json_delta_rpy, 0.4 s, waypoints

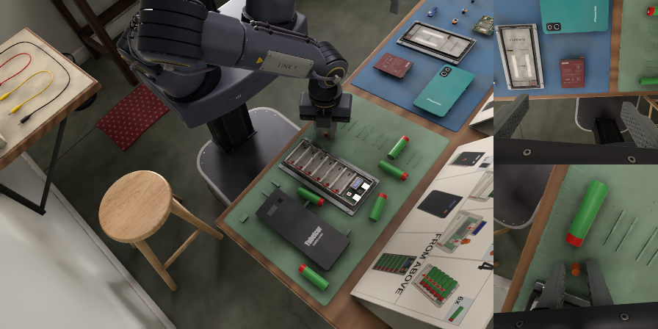R 416 6 17, 0 0 -100, 79 61 0, 24. L 411 280 235, 0 0 -100, 0 -100 0, 110. Base. Camera 780 -364 742, -51 20 -84, 63 75 -20

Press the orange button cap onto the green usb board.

{"right": {"position": {"x": 0.0, "y": 0.1, "z": 0.3}, "grip": 0.00}, "left": {"position": {"x": 0.1, "y": 0.0, "z": -0.1}}, "base": {"forward": 0.1, "left": 0.1, "turn_left": 0.0}}
